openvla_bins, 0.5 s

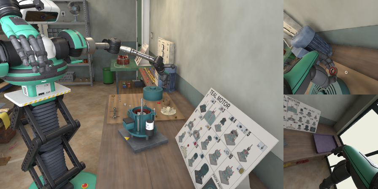R -312 -86 557, 0 94 35, 80 21 -56, 96, tips 15 -12 123, 21 106 124, 4 106 125, -13 107 122, -28 104 102. L 174 -67 1425, 1 94 35, -49 31 -82, 24, tips 15 -26 124, 24 -65 125, 6 -65 125, -10 -43 56, -22 -42 51. Base. Camera 539, 0 -94 -35

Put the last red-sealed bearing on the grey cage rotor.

128 128 128 128 128 128 255 128 128 128 128 128 128 128 128 128 128 128 128 128 128 128 100 131 39 127 192 153 24 128 128 128 128 128 128 128 129 127 128 128 128 128 128 128 128 128 128
